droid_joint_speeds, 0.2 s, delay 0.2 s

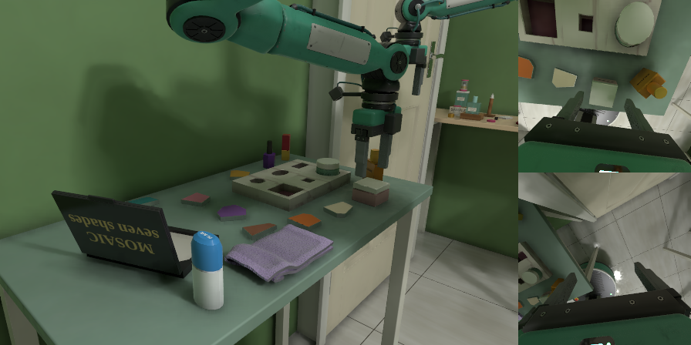R joints 85 48 -100 101 -97 77 -125, 581 -253 196, 0 0 -100, 0 -100 0, 110. L joints 67 24 -104 112 61 -78 107, 405 33 74, -1 0 -100, 22 -98 0, 78. Torso joints 703. Camera -117 626 304, 81 -50 -31, -52 -85 1

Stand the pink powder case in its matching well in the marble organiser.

[0.00, 0.00, 0.00, 0.00, 0.00, 0.00, 0.00, 0.00, -0.04, 0.01, -0.02, -0.02, -0.04, 0.04, -0.02, 0.29, -0.001]
